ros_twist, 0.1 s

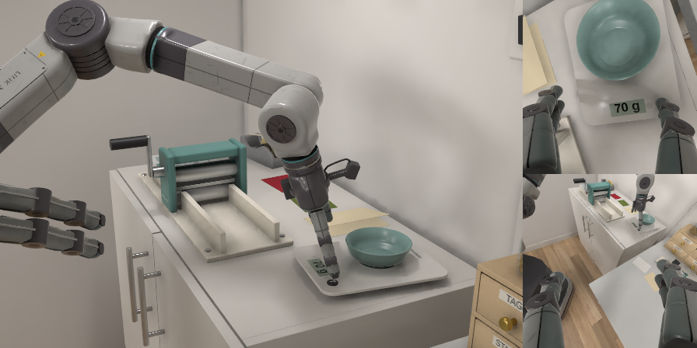R 566 -6 284, -6 78 -62, 96 21 17, 126, tips 0 -75 146, 12 74 147, -12 74 147. L 690 557 54, 21 27 -94, 39 -91 -17, 126, tips 0 75 145, 12 -74 147, -12 -74 147. Camera 920 -354 496, -34 88 -33, 94 35 -1

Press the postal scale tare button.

right_twist: {linear: {x: 0.000, y: 0.000, z: 0.000}, angular: {x: 0.00, y: 0.00, z: 0.00}}
right_gripper: {position: 0.126}
right_thumb: {thumb_x: 0.000, thumb_y: 0.000, thumb_z: 0.000}
right_index: {index_x: 0.000, index_y: 0.000, index_z: 0.000}
right_middle: {middle_x: 0.000, middle_y: 0.000, middle_z: 0.000}
left_twist: {linear: {x: 0.003, y: -0.001, z: -0.018}, angular: {x: 0.00, y: 0.00, z: 0.00}}
left_gripper: {position: 0.126}
left_thumb: {thumb_x: 0.000, thumb_y: 0.000, thumb_z: 0.000}
left_index: {index_x: 0.000, index_y: 0.000, index_z: 0.000}
left_middle: {middle_x: 0.000, middle_y: 0.000, middle_z: 0.000}
